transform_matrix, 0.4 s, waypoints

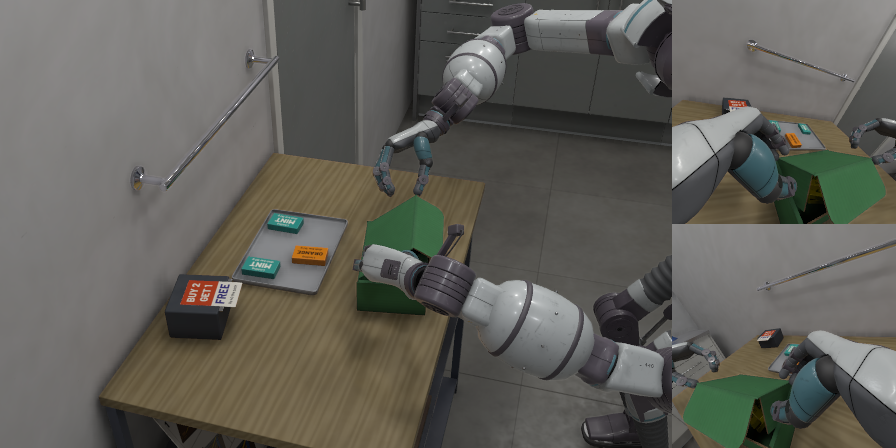R 691 -34 162, 8 75 -65, 100 -5 6, 41, tips 22 28 153, 30 89 155, 6 88 155. L 740 238 160, -18 -74 -65, -96 28 -7, 40, tips 21 -28 154, 30 -88 155, 5 -89 155. Base. Camera 862 1434 1128, -1 -81 -59, -100 3 -2
right matrix: -0.011 0.997 0.081 0.691 0.654 -0.054 0.754 -0.034 0.756 0.061 -0.651 0.162; gripper: 0.041; thumb: 0.022 0.028 0.153; index: 0.030 0.089 0.155; middle: 0.006 0.088 0.155
left matrix: -0.232 -0.957 -0.176 0.740 -0.606 0.284 -0.743 0.238 0.761 -0.065 -0.646 0.160; gripper: 0.040; thumb: 0.021 -0.028 0.154; index: 0.030 -0.088 0.155; middle: 0.005 -0.089 0.155
base: 0.000 0.000 0.000

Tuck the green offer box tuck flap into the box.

right matrix: 0.020 0.997 0.077 0.685 0.634 -0.072 0.770 -0.017 0.773 0.034 -0.633 0.184; gripper: 0.061; thumb: 0.021 0.015 0.153; index: 0.030 0.101 0.155; middle: 0.005 0.100 0.155
left matrix: -0.177 -0.968 -0.178 0.726 -0.604 0.249 -0.757 0.220 0.777 -0.027 -0.629 0.182; gripper: 0.059; thumb: 0.022 -0.017 0.154; index: 0.030 -0.099 0.155; middle: 0.005 -0.099 0.155
